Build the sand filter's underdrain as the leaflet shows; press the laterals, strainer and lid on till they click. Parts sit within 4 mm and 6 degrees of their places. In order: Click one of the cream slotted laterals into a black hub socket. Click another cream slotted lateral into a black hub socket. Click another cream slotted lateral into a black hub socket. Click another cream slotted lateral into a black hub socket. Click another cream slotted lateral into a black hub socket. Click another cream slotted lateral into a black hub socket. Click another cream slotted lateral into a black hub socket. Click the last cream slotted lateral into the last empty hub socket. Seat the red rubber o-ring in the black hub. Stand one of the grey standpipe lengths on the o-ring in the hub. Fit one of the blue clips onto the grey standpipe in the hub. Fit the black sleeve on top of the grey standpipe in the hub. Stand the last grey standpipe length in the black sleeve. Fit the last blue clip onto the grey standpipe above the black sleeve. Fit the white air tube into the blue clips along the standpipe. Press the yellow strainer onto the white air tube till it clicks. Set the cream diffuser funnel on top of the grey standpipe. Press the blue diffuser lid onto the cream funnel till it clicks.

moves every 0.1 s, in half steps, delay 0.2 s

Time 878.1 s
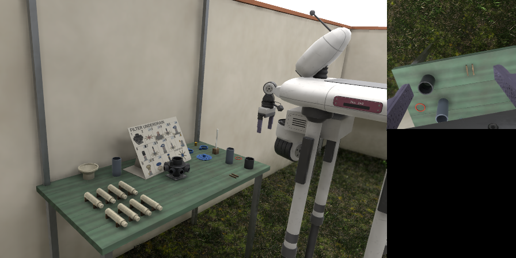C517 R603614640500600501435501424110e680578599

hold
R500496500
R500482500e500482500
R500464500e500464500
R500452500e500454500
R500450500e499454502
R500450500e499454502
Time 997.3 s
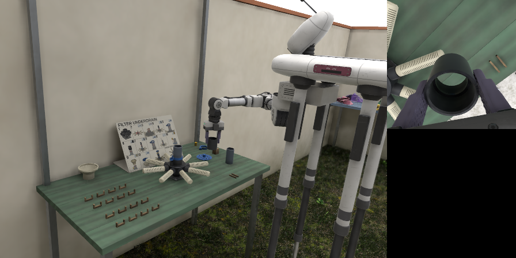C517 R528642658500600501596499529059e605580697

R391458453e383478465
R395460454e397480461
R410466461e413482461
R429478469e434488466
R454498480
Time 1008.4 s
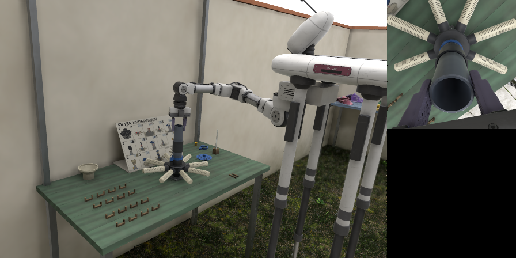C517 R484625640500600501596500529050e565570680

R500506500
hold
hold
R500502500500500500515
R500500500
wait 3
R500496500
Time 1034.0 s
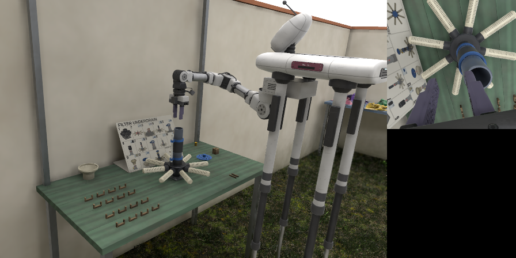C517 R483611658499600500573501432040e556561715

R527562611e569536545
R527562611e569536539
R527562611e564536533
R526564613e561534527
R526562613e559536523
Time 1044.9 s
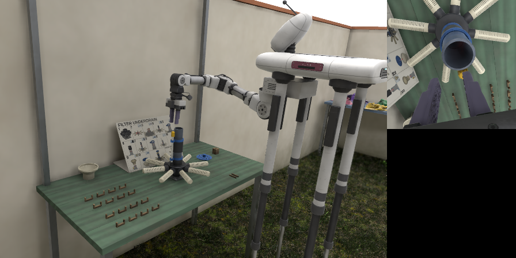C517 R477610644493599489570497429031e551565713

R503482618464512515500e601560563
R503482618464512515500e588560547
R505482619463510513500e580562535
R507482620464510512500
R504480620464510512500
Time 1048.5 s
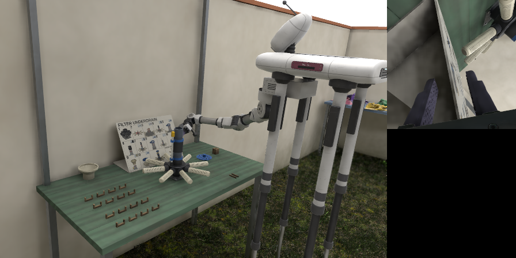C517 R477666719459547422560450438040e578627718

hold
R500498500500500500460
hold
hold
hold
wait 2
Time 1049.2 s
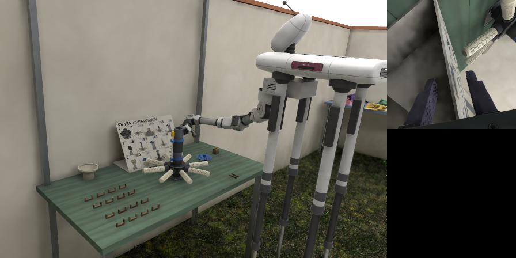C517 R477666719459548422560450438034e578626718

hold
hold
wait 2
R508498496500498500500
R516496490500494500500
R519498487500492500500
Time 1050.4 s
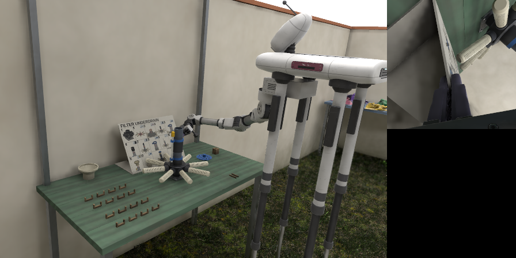C517 R481666716463548421563450440003e581628718

hold
R500500500497498500537
hold
hold
hold
R500498497
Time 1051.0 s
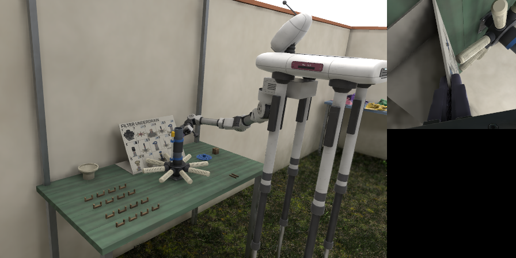C517 R481666716463548420563450441021e581627718

R502496501
R507490516
R514484530502500501500
R519474539507500498500
R519464542514500493500e512462523
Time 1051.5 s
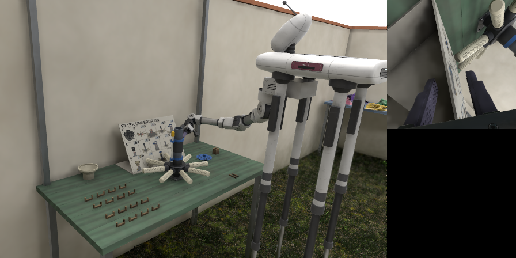C517 R483664719463547420563450441040e581626719

R514454533530500486500e521446531
R509446520546500479500e523430535
R508436515559500473500e517414535
R507430514565500469500e506394531
R507426514568500468500e488382524
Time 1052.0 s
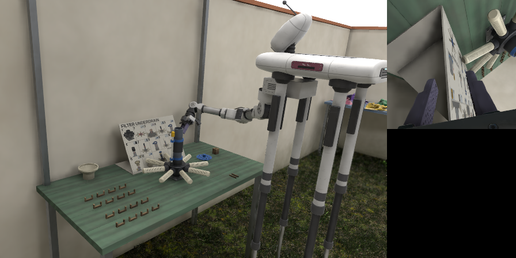C517 R486649728474580445556466424040e586610727

R507426514567500470500
R507434514557500472500
R505446512545500478500
R504462508531500484500
R503476505522500490500
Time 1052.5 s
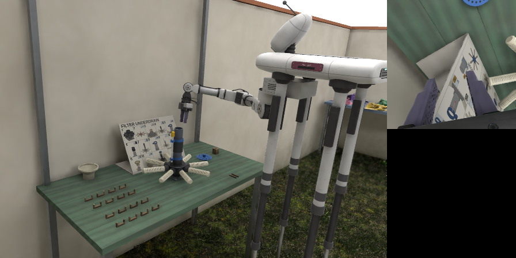C517 R488632731495599491550494414040e580583729

R500488503
hold
R500500500500500500500
R500500500
hold
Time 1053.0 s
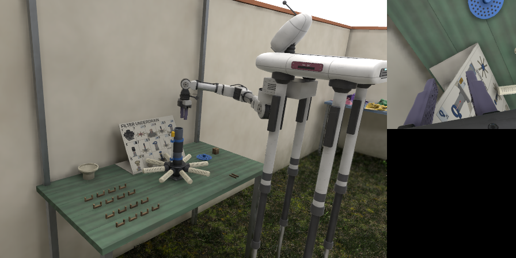C517 R488629732500600501550501414040e578579729

B500502500
B500505500
B500509500
B500512500
B500516500
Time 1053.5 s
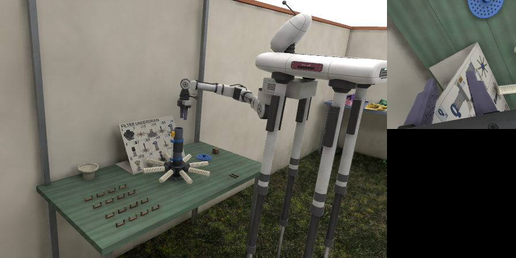C517 R487629731500600501550501414040e577579727

B500519500
B500523500
B500526500
B500528500
B500531500
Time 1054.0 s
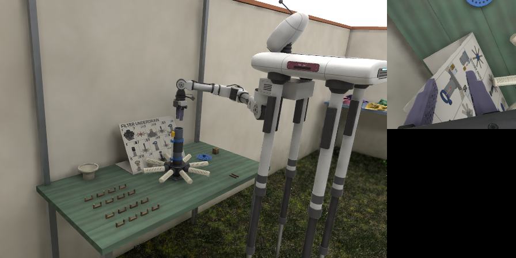C517 R478629722500600501550501414040e569579719

B500534500
B500536500
B500538500
B500540500
B500541500
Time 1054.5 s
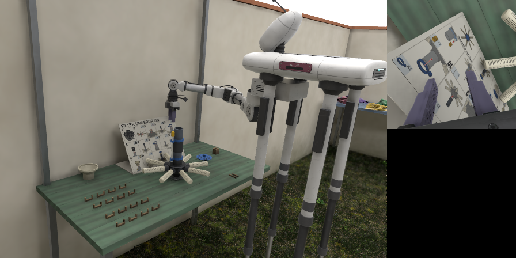C517 R467629709500600501550501414040e557579706

B500543501
B500544501
B500545500
B500545500
B500545500
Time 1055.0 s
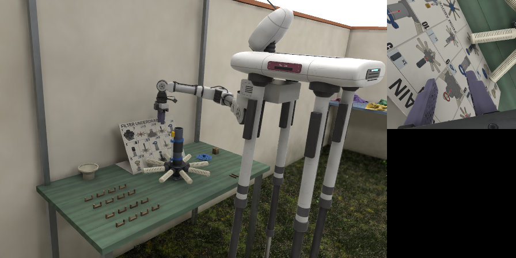C517 R449629690500600501550501414040e541579689

B500545500
B500545500
B500545500
B500544500
B500542500
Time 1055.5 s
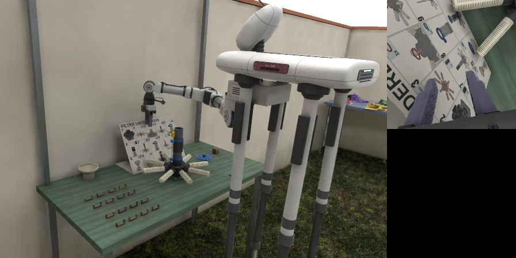C517 R434629674500600501551501414040e524579671

B500540500
B500539500
B500537501
B500535501
B500532500
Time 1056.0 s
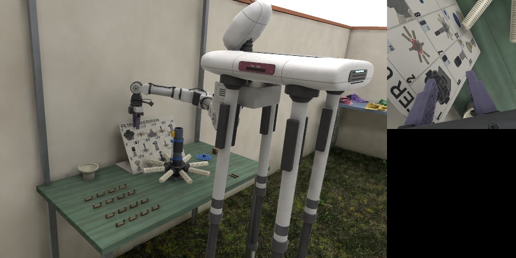C517 R420629658500600501551501414040e510579655

B500529500
B500526500
B500524500
B500521500
B500517500
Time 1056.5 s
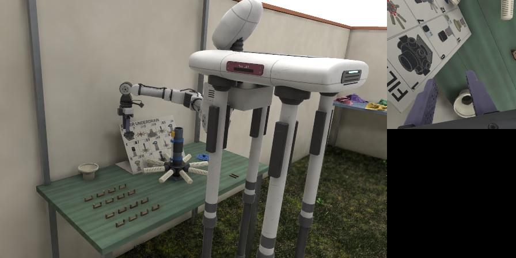C517 R408629646500600501551501414040e499579644

B500513500
B500510500
B500507500
hold
hold
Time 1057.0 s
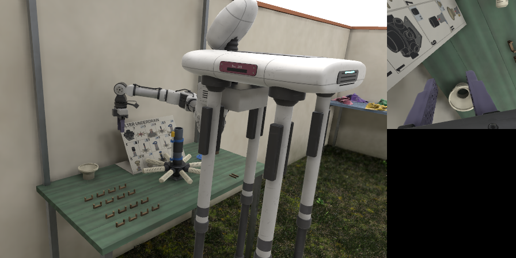C517 R404629642500600501551501414040e494579639

hold
R497488497500496500500
R488482493500492500540
R476500485500482500540
R461528478500470500540
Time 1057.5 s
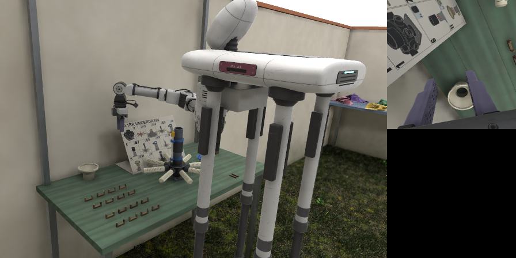C517 R404626641500600501553501415040e493578638

R445556469500458500540
R432574459500448500540e437534473
R423586454500440500540e424538463
R418590452502436501527e421540455
R416592451502436501500e423540446
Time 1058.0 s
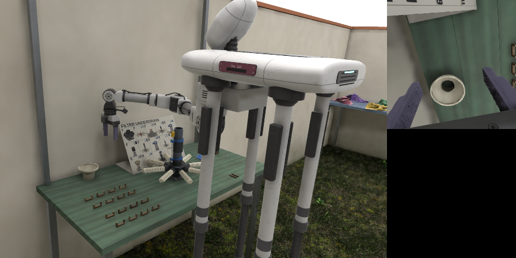C517 R388641632501600500583500444097e478586632

R420590452500440503500e424542442
R432576459500448503500e432534444
R446560468502456501500
R461540478502470501500
R475526487500482500500
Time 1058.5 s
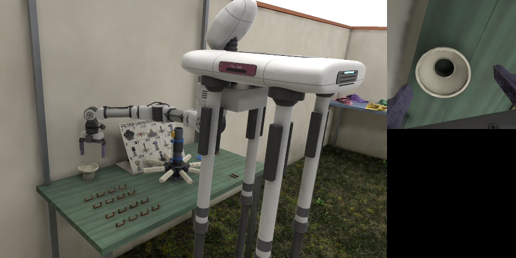C517 R369663621501600501600500492110e459595617

R487514494500492500500
hold
hold
hold
hold
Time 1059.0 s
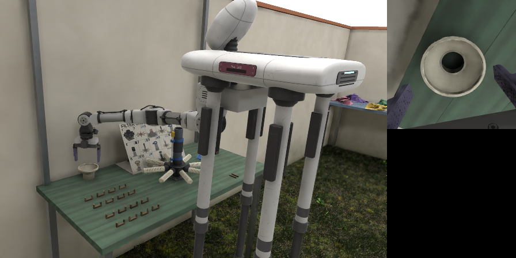C517 R366667619501600501600499501110e455597612

R502512501
R504528501
R504542501
R502548501
R502544501500498500500
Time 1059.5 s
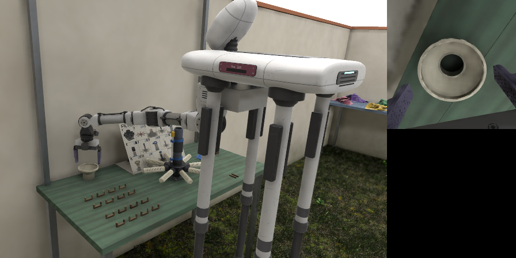C517 R366673619501600501600499501110e455600612

R502530501
R500516500
R498506499
hold
R500500500
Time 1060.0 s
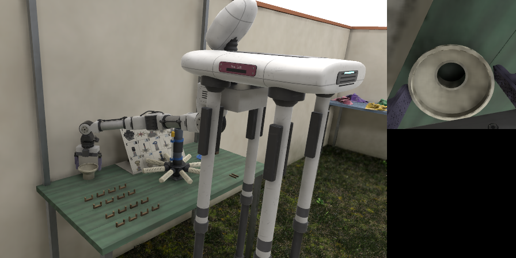C517 R367679619501600501600499501110e455604610

R500500500500500500488
hold
R500500500
hold
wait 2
R500500500500500500491
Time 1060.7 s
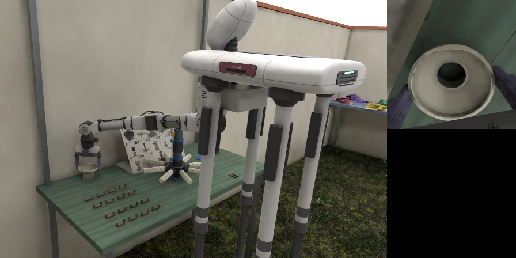C517 R367679619501600501600499501103e455604610

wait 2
R500480500
R504458501e512474517
R519428505e528458539
R540410508e551454558
R571406515e575454576
R597416521
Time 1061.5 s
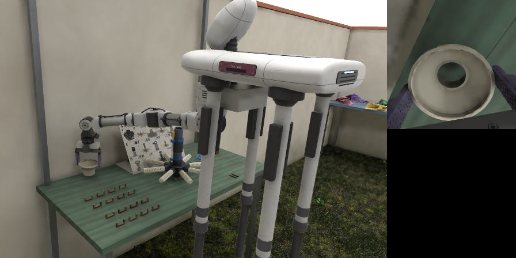C517 R371665620500600501600500501103e460596618

R611424523
R616428524
R617430522e611464554
R619430523e613464545
R616430524e612466534
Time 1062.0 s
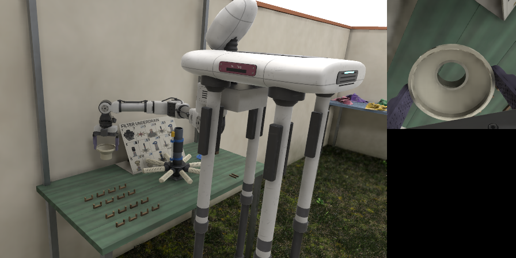C517 R396647625500600501600500501103e489587637

R616430524e614468525
R616430524e614468517
R619430523e613468508
R617428525
R616430524
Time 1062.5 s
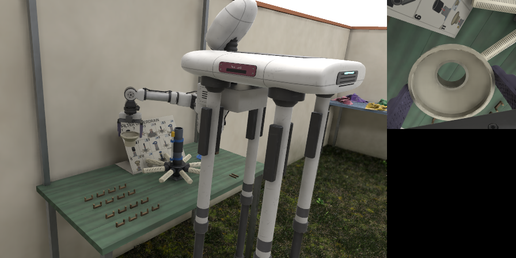C517 R427628631500600501600500501103e519578643

R616430524e616446480
R616430524e617438470
R607434522e606438461
R591444519e590444458
R567458514e562462466
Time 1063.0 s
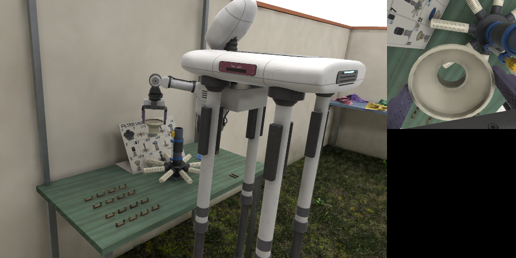C517 R460608638500600501600500501103e549566637

R543472507e538484480
R520486504
hold
hold
R500500500
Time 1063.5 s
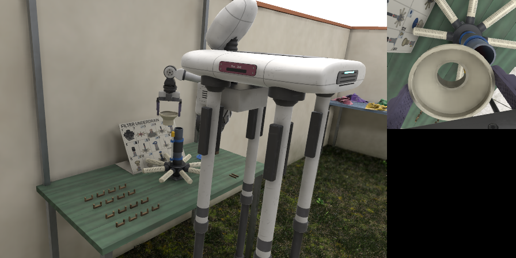C517 R471602640500600500600500501103e559561632

R504500501
R520500501
R540502502
R558502502
R564504501e560492462
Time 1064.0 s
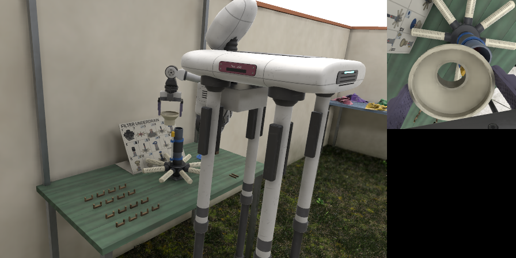C517 R475602640500600501600500501103e563562630

R547516500e548474462
R526526501e526486478
R510528501
R503526500
R500526500
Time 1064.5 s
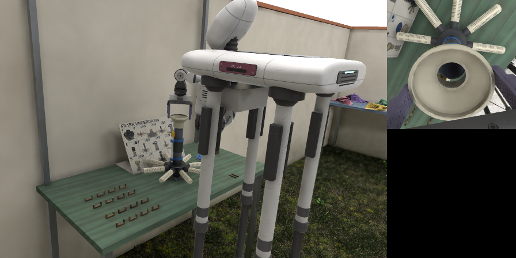C517 R485607640500600500600500501103e573561623

R498528499
R498526499
R499518502
R500508500
hold
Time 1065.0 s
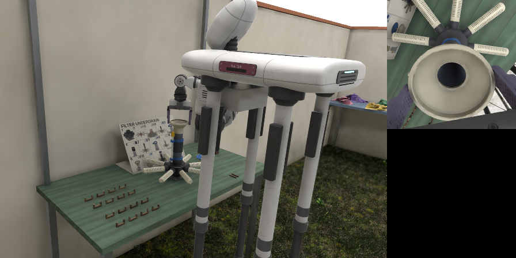C517 R485613640500600500600500501103e573564624

hold
R500504500500500500510
R500502500
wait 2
R500500500
R500496500
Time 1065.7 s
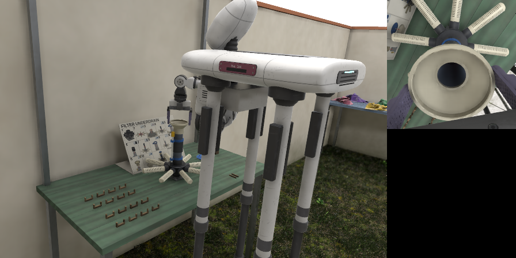C517 R485613640500600501600500501110e573565624

R500478500e498482496
R502458501e498472493
R505434507500504500500e498466490
R508424515500508500500e496464489
R517444533500516500500
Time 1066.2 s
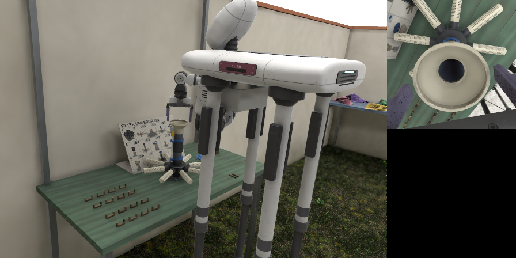C517 R485605641500600501600500500110e573560623

R526478550500526500460
R537522568500536500460e514510493
R544558581500542500460e518522494
R546580588500544500500e516534500
R549588591501546498460e513538503
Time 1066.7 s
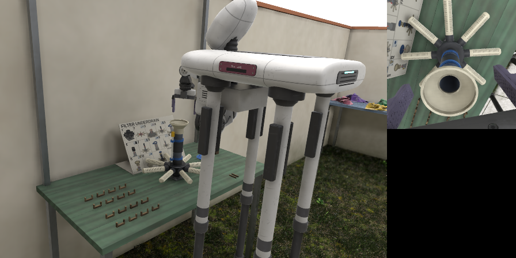C517 R493603655500600500597500474105e575559621

R549590591503546500460e508542506
R549590591502548501468e502544510
R548590592502548501500e497544513
R548590592503546500500e493546515
R548590592501546498500e485546518
